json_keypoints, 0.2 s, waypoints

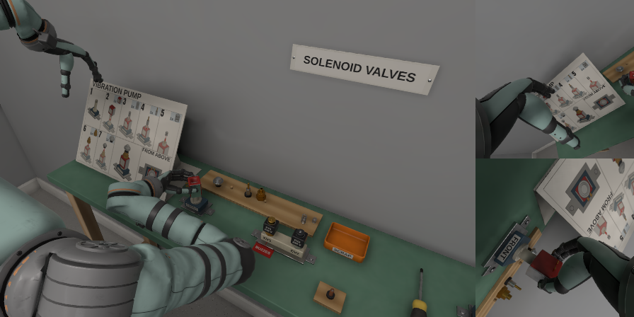R 467 -53 88, 68 -67 -31, 70 71 -1, 36, tips 13 12 105, 20 61 105, 6 61 105. L 360 154 369, 0 0 -100, -98 -19 0, 81, tips 13 10 103, 18 -89 104, 3 -90 105. Base. Camera -1 -476 617, 70 41 -58, 52 -86 1
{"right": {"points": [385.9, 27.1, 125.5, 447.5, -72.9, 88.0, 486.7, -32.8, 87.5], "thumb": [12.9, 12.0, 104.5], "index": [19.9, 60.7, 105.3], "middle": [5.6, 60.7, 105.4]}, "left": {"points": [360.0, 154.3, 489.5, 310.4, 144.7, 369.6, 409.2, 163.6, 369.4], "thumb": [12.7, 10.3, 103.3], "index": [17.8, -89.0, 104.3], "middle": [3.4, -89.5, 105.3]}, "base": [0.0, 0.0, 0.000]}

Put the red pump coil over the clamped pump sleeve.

{"right": {"points": [385.7, 27.3, 121.1, 452.4, -67.3, 83.4, 481.3, -37.8, 83.0], "thumb": [14.1, 38.8, 97.6], "index": [18.0, 46.5, 102.1], "middle": [4.7, 47.5, 101.0]}, "left": {"points": [360.0, 154.2, 489.5, 310.3, 144.7, 369.6, 409.1, 163.7, 369.4]}}
